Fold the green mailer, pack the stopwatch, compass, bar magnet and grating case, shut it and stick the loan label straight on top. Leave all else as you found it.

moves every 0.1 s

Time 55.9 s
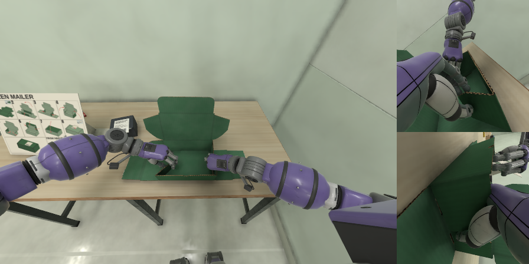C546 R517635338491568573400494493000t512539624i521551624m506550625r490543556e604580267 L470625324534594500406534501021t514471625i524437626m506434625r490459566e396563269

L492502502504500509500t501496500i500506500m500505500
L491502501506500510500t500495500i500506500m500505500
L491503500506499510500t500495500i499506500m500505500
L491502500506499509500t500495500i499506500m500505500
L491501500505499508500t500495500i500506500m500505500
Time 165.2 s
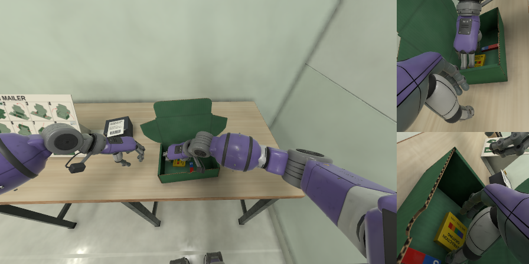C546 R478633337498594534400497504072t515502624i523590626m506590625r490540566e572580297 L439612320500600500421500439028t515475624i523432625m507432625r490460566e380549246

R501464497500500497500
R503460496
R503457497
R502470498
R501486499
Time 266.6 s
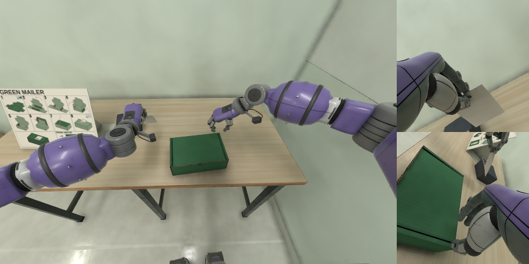C546 R525607360502598517401500510034t515522624i523572626m506571626r490541566e599547300 L442595365489576564512565425000t515459624i524448625m506448625r490457556e394562266

L545497483497505499500e511504512
L546499483500504500500e515510513
L546502483502502500500e521516514
L546503484504500500500e526520514
L545502484506499501500e530522514
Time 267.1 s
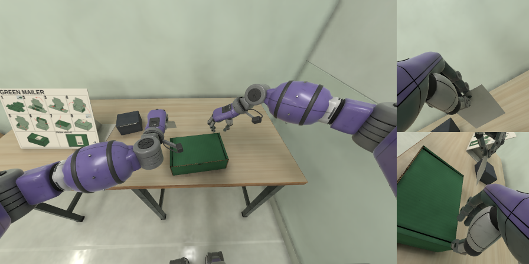C546 R525607360502598517401500510034t515522624i523572626m506571626r490541566e599547300 L467595357492574567509568427000t515459624i524448625m506448625r490457556e403569273

L545505484507499501500e534524512
L546505484507499501500e537524511
L546504484507499501500e539522510
L546505484507499501500e541520508
L546505484507499501500e543518507
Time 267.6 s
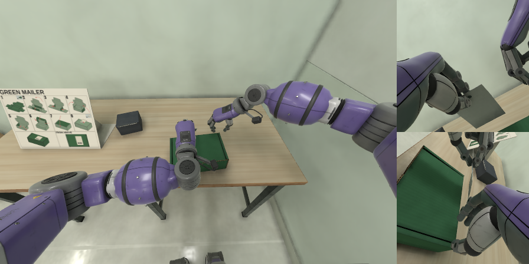C546 R525607360502598517401500510034t515522624i523572626m506571626r490541566e599547300 L493597348489564576509577437000t515459624i524448625m506448625r490457556e424581279

L542504485506499501500e541515504
L527503490504499500500e527510502
L509501496
hold
L499500500
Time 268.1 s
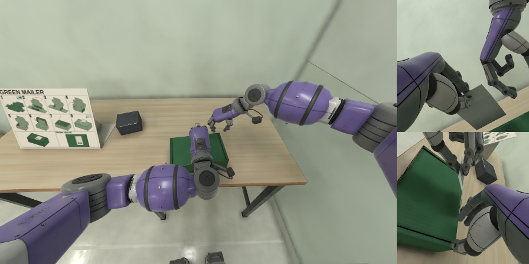C546 R525607360502598517401500510034t515522624i523572626m506571626r490541566e599547299 L502597344487560579510580441000t515459624i524448625m506448625r490457556e435585280

L500501500
L501507500
L500513499
L501513496
L501513493
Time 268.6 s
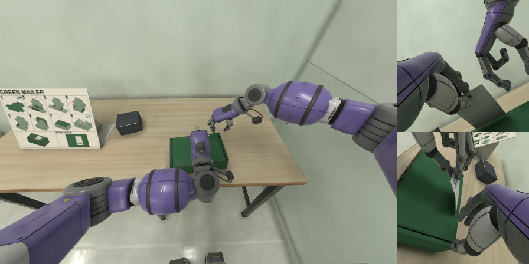C546 R525607360502598517401500510034t515522624i523572626m506571626r490541566e599547299 L502602343488560579510580441000t515459624i524448625m506448625r490457556e436587278

L502512490
L502512489
L501512490
L501512491e502503496
L501514492e502503497
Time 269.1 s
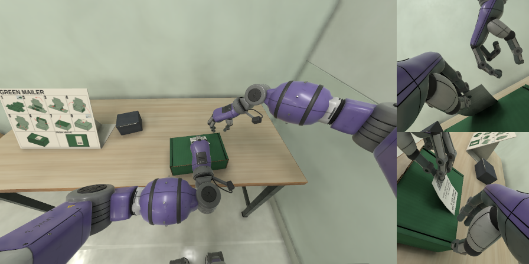C546 R525607360502598517401500510034t515522624i523572626m506571626r490541566e599547300 L503609338488560579510580441000t515459624i524448625m506448625r490457556e437590275

L502513493
L501509496
hold
hold
hold
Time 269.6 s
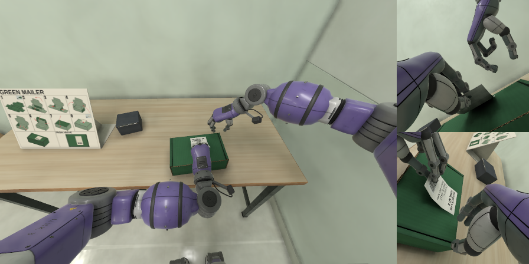C546 R525607360502598517401500510034t515522624i523572626m506571626r490541566e599547299 L503612337488560579510580441000t515459624i524448625m506448625r490457556e437591274

R485507496498499500500 L500503499
R469513492497497500500 L500506498
R463515491497496500500 L500507498
R463515492497496500500e476507514 L500507498500501500500t501491497i498507497m500505498
R464515491497497500500e475506513 L500507498
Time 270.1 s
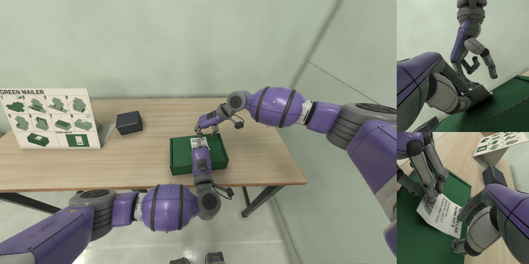C546 R509614355501599512400500505034t515522624i523572626m506571626r490541566e590550305 L503615336488560579509580441000t515459624i523448625m506448625r490457556e438592273

R466514491498497501500e476508511 L500506499
R479513493 L500504499
R493510496500499500500
R500508497
R501508497
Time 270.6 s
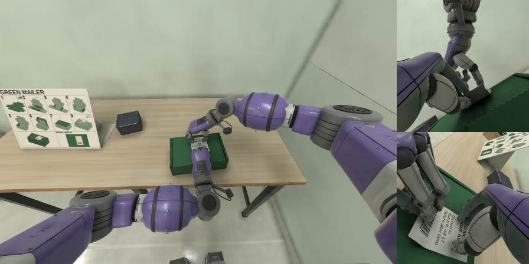C546 R501619353500599511400499502033t515522624i523571625m506571626r490541566e583553308 L503617336488560579509580441000t515459624i523448625m507448625r490457556e438592272

R502508497 L500500500
Ri501501500
hold
Ri502501500
Ri502501500 Lt501493497i499505498m499504498
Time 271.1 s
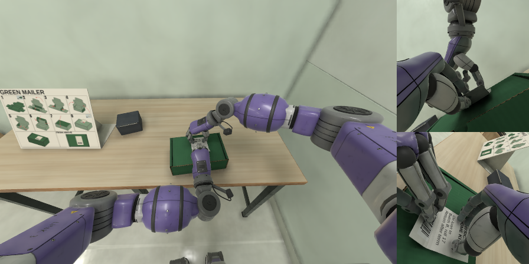C546 R501619353499599511400499502033t515523624i523571625m506571626r490541566e583554308 L503617336488560579509580441000t515459624i523448625m507448625r490457556e438593272

Lt500498499i500502499m500501499
Ri501501501 L500498501t500501500i500499500m500499500
Rt501499500 L500497501t500501500i500498500m500498500
L500497500t500502500i500498500m500498500
Ri501502501 L500498500t500503500i500497500m500497500
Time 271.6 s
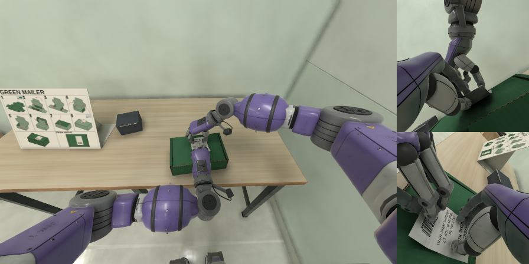C546 R501619353499599511400499502033t515522624i524570625m506571626r490541566e583554308 L503616336488560579509580441000t515461624i523446625m507446625r490457556e438592272

L500498501t500506500i500493500m500493500r500501502
Ri501503501 L500498501t500514500i500488500m500488500r500501505
L500498499t500515500m500489500r500501505
L501497491t500513500r500501506
L502496483499501500500t500509500i500497500r500501505
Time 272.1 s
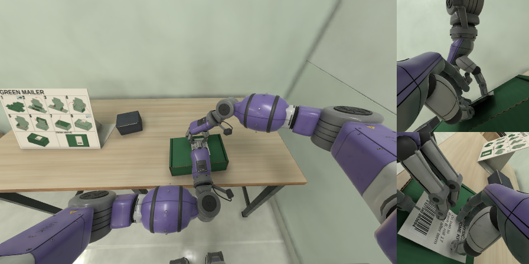C546 R501619352499599510400499502034t516522624i525570625m506571626r490541566e583554308 L503615334488560579509580441028t515477624i523434625m507433625r490459562e437592272

L502496479498503500500r500501504e494501497
Ri499504501 L501496478497504500500t500504500
Rt498501501i499505501 L496496479496506500500t500502500r500500501
Ri498505501 L489495481495508500500t500498500r500500501
L480496489493512500500t500494500
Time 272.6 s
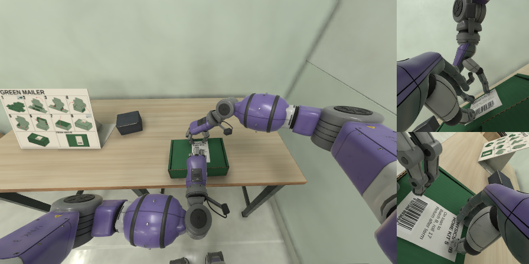C546 R501619352499599510400499502033t516523625i524571626m506571626r490541566e583554308 L501613325495564577503577436032t515480624i523433625m507433625r490460565e429592270

L475496492491515500500t500493500e450476497
Rt498499500 L472496493491515501500e449469496
Ri500504500 L471496494490515501500e449464493
Rt498499499 L471496496490515502500e451460489
R502506500 L469496498490515503500e454457486
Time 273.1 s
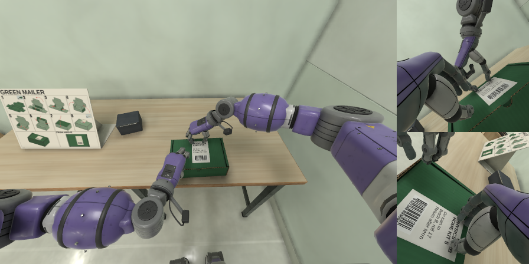C546 R501619352500599511400500502033t515523624i523572625m506571626r490541566e583554308 L486611319515578561479563425025t515473624i523433625m507433625r490460566e402574266

R503499492 L467495501489514504500e458453484
R504493482t498499500 L466494503488513505500
R504491475t500499500i501501501 L465493503489514506500
R505496472t501500500i501498500 L465494501489514506500
R504502476i500497500 L465495501488514506500
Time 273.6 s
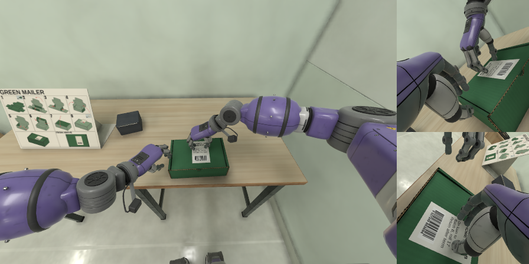C546 R503616341500599511400500502035t514522624i524574626m506571626r490541566e590552305 L467608319519590539454543422025t515473624i523433625m507433625r490460566e383550255

R502506483i500497499 L466495503488514506500
R501509490 L469495504490512505500
R501511494i500499500 L472495503490511505500
R501508497 L478496502493508504500
L489498502497504502500
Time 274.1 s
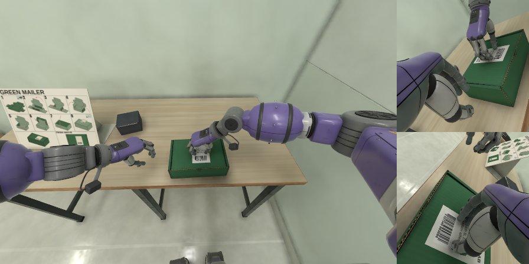C546 R503619337500599511400499502034t515522624i523570625m506571626r490541566e592553303 L453605319518596521437528427025t515473624i523433625m507433625r490460566e379530250

R502506499
L500501501
Ri501502501
R505497499499500499500
R512483499499501499500
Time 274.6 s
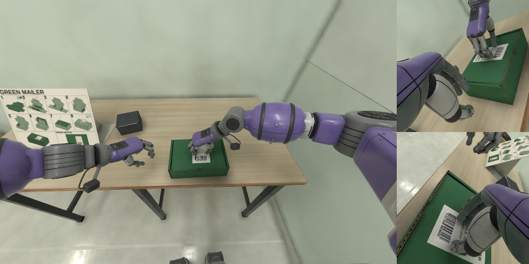C546 R505618336500600510400500503034t515522624i524572626m506571626r490541567e593553302 L453606319517597520436526428025t515473624i523433625m507433625r490460566e380528251

R520474501499503500500e518482492
R530477501499505500500i500499499
R536486502498507500500
R539490503497509500500
R539491503497509500500
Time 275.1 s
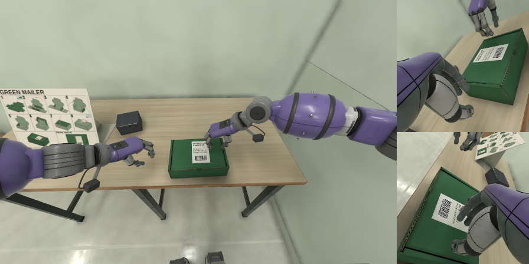C546 R520608337500600508401499513034t515522624i524571625m506571626r490541567e605546294 L453606319517597520436526428025t515473624i523433625m507433625r490460566e380528251

R541492503497509500500
R542492503497509501500
R541491503497509501500
R540491504497509500500
R540491504497509500500
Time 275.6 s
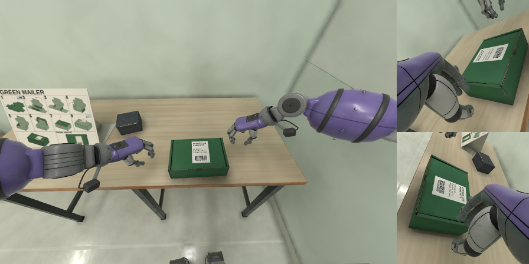C546 R543603339500600502405499530034t515522624i524571625m506571626r490541567e616541281 L453606319517597520436526428025t515473624i523433625m507433625r490460566e380528251

R531494502497507500500
R516497501
hold
hold
hold
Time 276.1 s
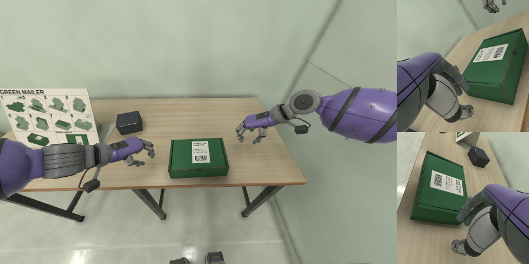C546 R551602340500600500407500536034t515522624i524571625m506571626r490541567e619539276 L453606319517597520436526428025t515473624i523433625m507433625r490460566e380528251

hold
R482505498501505500500
R463509497502510499500e492503514
R456510496503511499500e489504519
R456509496503511499500
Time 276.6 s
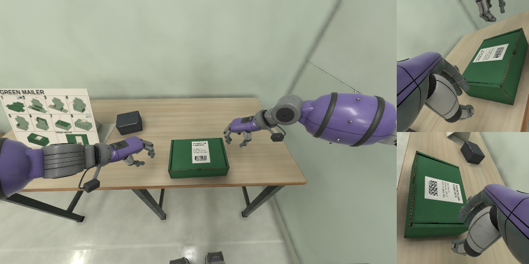C546 R539605339501600502412500547034t515522624i524571625m506571626r490541567e616540282 L453606319517597520436526428025t515473624i523433625m507433625r490460566e380528251

R457510495503511499500
R457509496503511499500
R456510496503512499500
R457510497503512499500
R460510496503511500500
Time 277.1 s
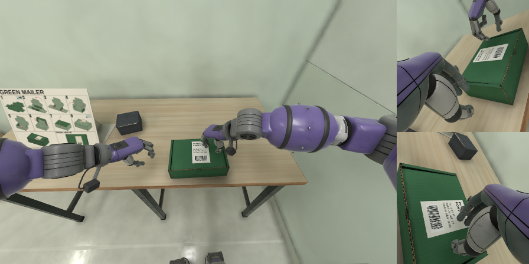C546 R513611336505600507425499566034t515522624i524571625m506571626r490541567e603550295 L453606319517597520436526428025t515473624i523433625m507433625r490460566e380528251

R464510496503509500500
R476510498502506499500
R487512499501504499500
R495513499
R498512499
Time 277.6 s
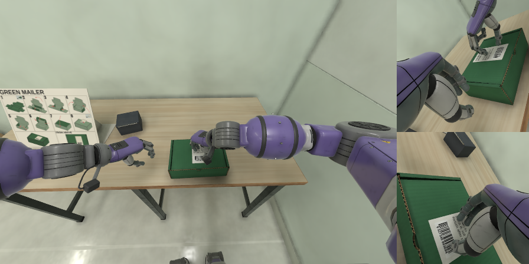C546 R504617335506599509431498572034t515522624i524571625m506571626r490541567e592559300 L453606319517597520436526428025t515473624i523433625m507433625r490460566e380528251

R499512500
R500511500e499502499
R501507499
R501505499i500501501
hold
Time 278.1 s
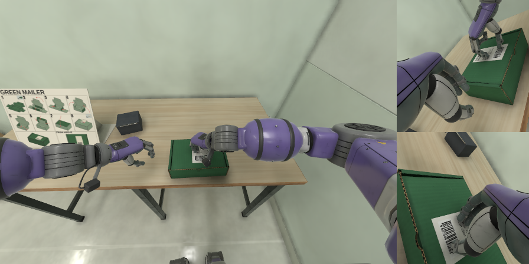C546 R503619336506599509431497572033t515522624i524570625m506571626r490541567e591560300 L453606320517597520436526428025t515473624i523433625m507433625r490460566e380528251

hold
R504489499i500502501
R508474499499499500500
R517470499499497501500
R529479497498495500500i500499500
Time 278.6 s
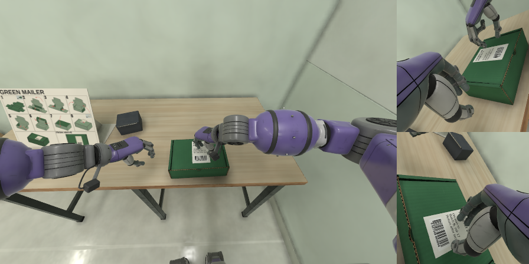C546 R509610335505600508429498570034t515522624i524572626m506571626r490541567e596555299 L453606319517597520436526428025t515473624i523433625m507433625r490460566e380528251

R537486497497494501500
R542488498497493501500
R542489498497493501500
R541490497497493501500
R542490497497493502500
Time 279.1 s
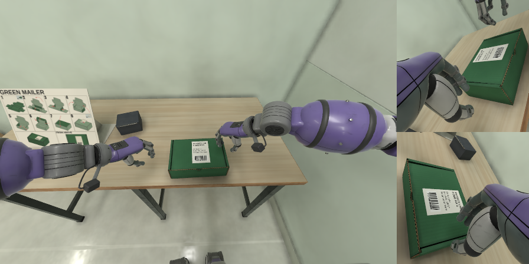C546 R531604333502600504420499560034t515522624i524571626m506571626r490541567e613544284 L453606319517597520436526428025t515473624i523433625m507433625r490460566e380528251

R542490497497493502500
R542490497497493501500
R538491497497494501500
R523494498498496501500
hold
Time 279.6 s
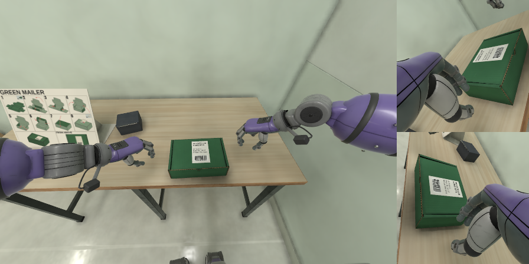C546 R549599332499600500414499552034t515522624i524571626m506571626r490541567e622537270 L453606319517597520436526428025t515473624i523433625m507433625r490460566e380528251

hold
hold
hold
hold
hold
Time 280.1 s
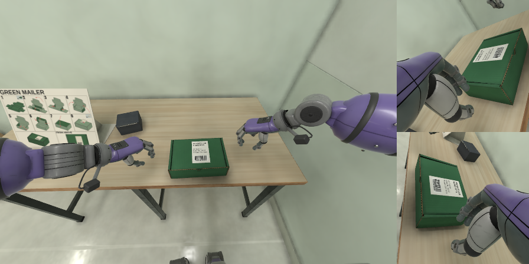C546 R549599332499600500414500552034t515522624i524571626m506571626r490541567e622537270 L453606319517597520436526428025t515473624i523433625m507433625r490460566e380528251

hold
hold
hold
hold
hold
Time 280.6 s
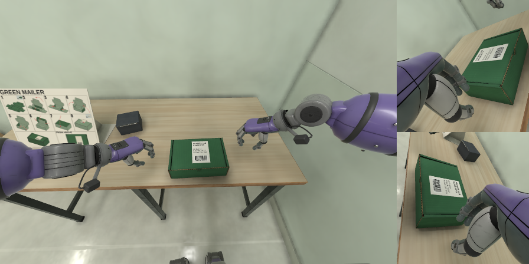C546 R549599332500600500414500552034t515522624i524571626m506571626r490541567e622537270 L453606319517597520436526428025t515473624i523433625m507433625r490460566e380528251

done
